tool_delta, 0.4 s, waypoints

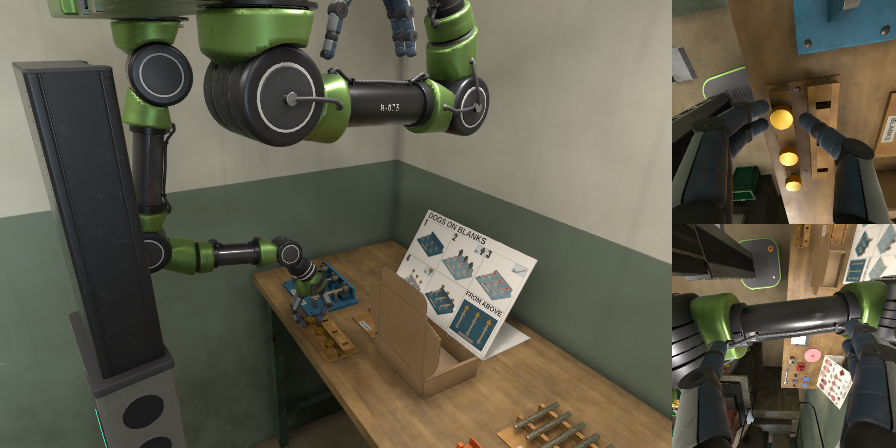R 49 11 684, 0 100 0, 80 0 60, 126, tips 0 -75 146, 12 74 147, -12 74 147. L -73 745 1058, -3 100 0, 97 3 25, 33, tips 0 25 146, 12 -25 147, -12 -24 147. Base. Camera 1642, 0 39 92, 100 0 0

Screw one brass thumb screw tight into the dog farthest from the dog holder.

R500500500 L500500500500500500489t500493498i500507498m500506499 B500500500
